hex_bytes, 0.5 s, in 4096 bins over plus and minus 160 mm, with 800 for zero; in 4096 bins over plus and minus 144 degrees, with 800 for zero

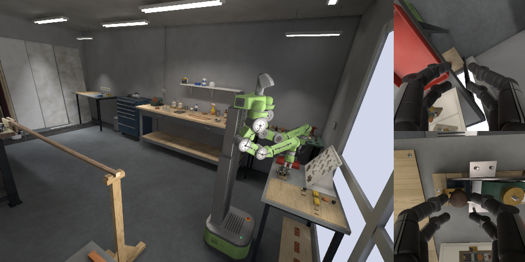R 799 705 1262, 0 100 0, 50 0 87, 33, tips 18 -25 147, 18 25 147, -18 24 146, -18 -24 147. L 1081 669 1581, 0 100 0, 89 0 46, 26, tips 18 21 146, 18 -21 147, -18 -21 147, -18 21 147. Base. Camera 766, 3 32 95, 100 -8 0

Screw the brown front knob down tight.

8738C47F68007FC492BBE800800800800800800800800800800800800800800800800800800CC2800800800800800800800800800800800800800800800
